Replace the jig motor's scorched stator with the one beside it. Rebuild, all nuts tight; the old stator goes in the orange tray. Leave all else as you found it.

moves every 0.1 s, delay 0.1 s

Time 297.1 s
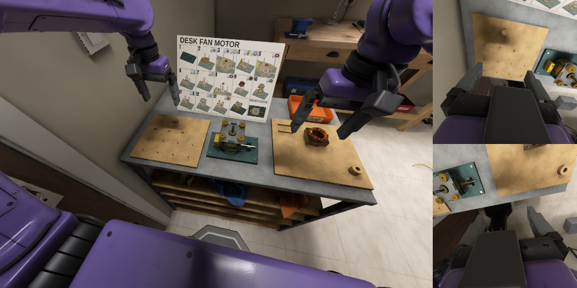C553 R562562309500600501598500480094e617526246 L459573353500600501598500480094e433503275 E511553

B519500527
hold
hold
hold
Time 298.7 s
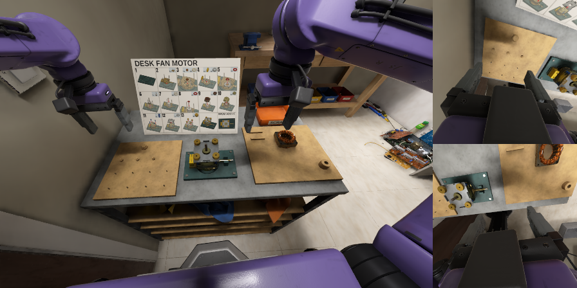C548 R531564324500600500599500516094e604527286 L419575327500600500599500517094e423504245 E490549

hold
hold
hold
hold
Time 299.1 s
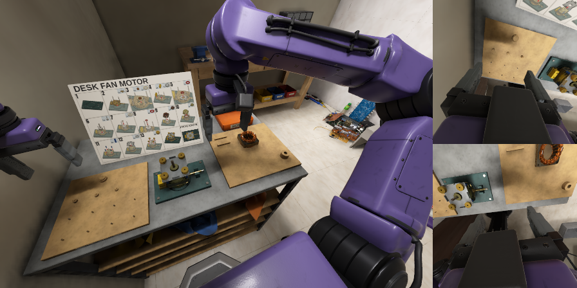C545 R510565327500600500593500538094e590528307 L400576305500600500592500538094e422505226 E477546

hold
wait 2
R489506495500519500460
R478512490500537500460e483484494
R467517486500554500460e474476490
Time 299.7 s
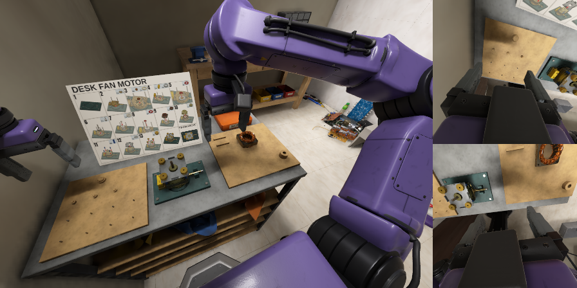C545 R509565327500600500594500535080e589527307 L400576305500600500592500538094e422505225 E477546

R462519484500562500477e468473487
R460520483500566500500e464471483
R460520483500568500500e460470479
R460521483501569501500e457471476
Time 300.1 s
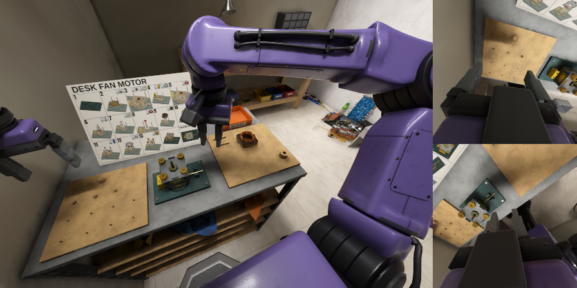C545 R498571322501600500597499474031e580519303 L400576305500600500592500538094e422505225 E477546

R460520483501569501500e455473473
R460520483501567501500e451474466
R463519485500561500500e444471447
R474513490500544501500e454477450
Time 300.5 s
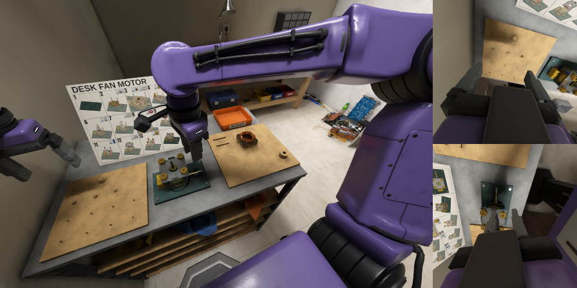C545 R486577317501600500554500416031e566510295 L400576305500600500592500538094e422505225 E477546

R485507495501526501500
hold
hold
hold
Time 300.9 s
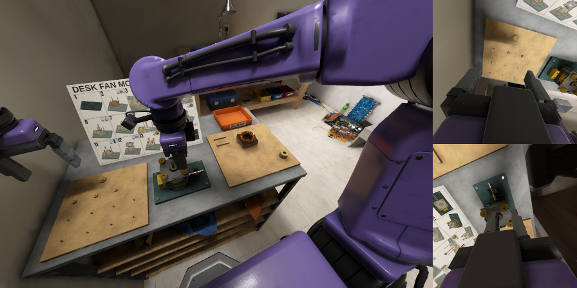C545 R479581314501600500519500402031e554504283 L400576305500600500592500538094e423505226 E477546

hold
R498513500
R497526501
R498534501 L500500500
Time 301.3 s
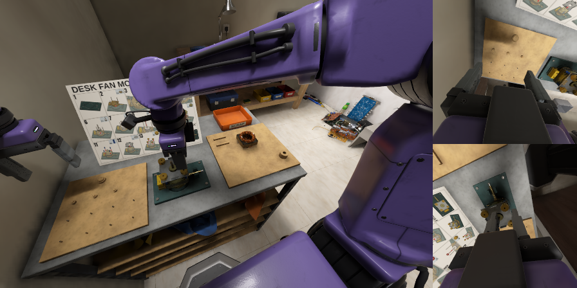C545 R479581314500600500518500402031e554504282 L400576305500600500592500538094e422505225 E477546

R499532501
R500522500e496503508
R500512500e499502506
Re501502504
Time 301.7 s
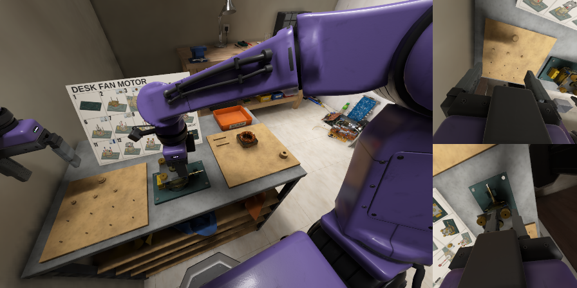C545 R478591314501600500518500402031e550505284 L400576305500600500592500538094e422505225 E477546

hold
R500500500
hold
R500499500500500500469
